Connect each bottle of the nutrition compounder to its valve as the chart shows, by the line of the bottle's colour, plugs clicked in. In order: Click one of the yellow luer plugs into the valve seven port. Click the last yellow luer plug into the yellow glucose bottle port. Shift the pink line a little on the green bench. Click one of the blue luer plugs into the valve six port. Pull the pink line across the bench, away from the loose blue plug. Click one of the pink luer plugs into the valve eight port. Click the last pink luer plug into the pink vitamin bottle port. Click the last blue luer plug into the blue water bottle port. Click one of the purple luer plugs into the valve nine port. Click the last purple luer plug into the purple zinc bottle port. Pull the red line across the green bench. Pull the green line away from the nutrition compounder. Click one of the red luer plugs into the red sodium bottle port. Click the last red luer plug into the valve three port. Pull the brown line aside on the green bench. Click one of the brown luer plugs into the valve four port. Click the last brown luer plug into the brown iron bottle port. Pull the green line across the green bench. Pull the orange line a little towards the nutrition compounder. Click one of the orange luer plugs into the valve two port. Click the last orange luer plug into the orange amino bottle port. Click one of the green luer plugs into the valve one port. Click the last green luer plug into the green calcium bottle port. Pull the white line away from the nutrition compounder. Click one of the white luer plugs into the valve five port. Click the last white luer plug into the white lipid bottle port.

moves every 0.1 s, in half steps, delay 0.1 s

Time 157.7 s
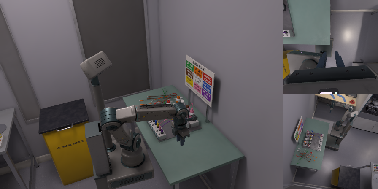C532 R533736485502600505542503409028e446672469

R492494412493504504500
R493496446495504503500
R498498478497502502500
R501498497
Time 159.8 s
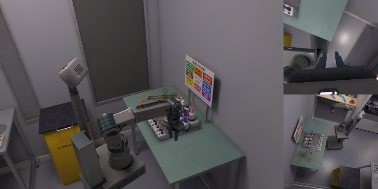C532 R523734499499600500576500436028e445673461

B471497586
B471497582
B472497579
B474498574
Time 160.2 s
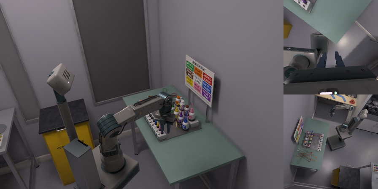C532 R514734513499600500589500454028e446673459

B476498568
R502500500 B478498562
R501500498 B480498556
B483499546
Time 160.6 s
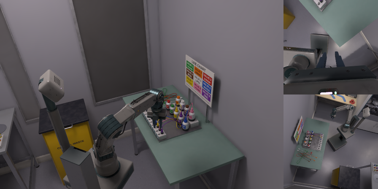C532 R503734524500600500596500473028e447673457

B487499536
B491499527
R502500501 B494499519
B497499510
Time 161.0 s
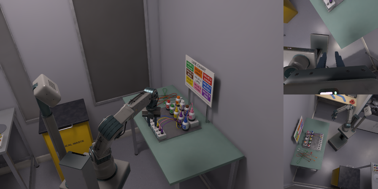C532 R496734528500600500599500484028e448673455

R501500498 B502499505
B509499506
B516499511
B523500518
